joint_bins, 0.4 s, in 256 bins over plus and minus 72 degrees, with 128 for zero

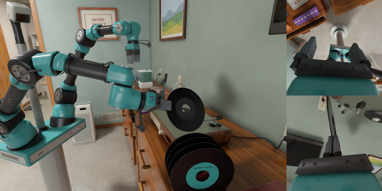R joints -8 46 60 55 19 67, 886 -109 231, 80 53 -29, -59 62 -51, 1. L joints -17 20 77 -19 89 19, 590 258 370, 0 0 -100, 0 -100 0, 94. Camera 1009 -700 461, -34 89 -30, 94 34 -3

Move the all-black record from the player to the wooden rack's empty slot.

130 128 128 95 125 185 0 128 128 128 128 128 128 255
